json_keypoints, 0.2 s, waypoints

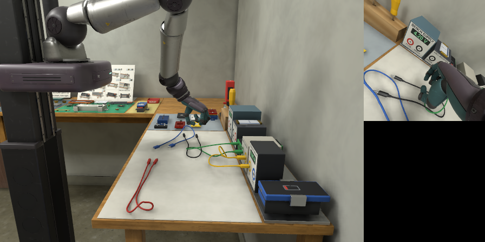R 468 201 71, 0 4 -100, 100 1 0, 5, tips 17 32 107, 18 62 107, 6 43 74, -10 40 66, -21 39 59. Base. Camera 439 -809 377, -3 96 -27, 100 3 0
{"arm": {"points": [468.6, 195.9, 191.0, 455.7, 200.9, 71.1, 481.2, 201.1, 71.1], "thumb": [17.2, 32.1, 106.6], "index": [18.2, 61.8, 107.4], "middle": [6.2, 43.4, 74.3], "ring": [-9.7, 40.1, 65.9], "little": [-21.4, 39.4, 59.1]}, "base": [0.0, 0.0, 0.000]}

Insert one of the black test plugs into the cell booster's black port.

{"arm": {"points": [471.3, 222.1, 161.1, 458.9, 227.3, 41.2, 484.3, 229.0, 41.4], "thumb": [17.1, 31.9, 106.6], "index": [18.2, 62.0, 107.5], "middle": [6.1, 43.4, 74.4], "ring": [-9.7, 40.2, 66.6], "little": [-21.2, 39.4, 59.2]}, "base": [0.0, 0.1, 0.000]}
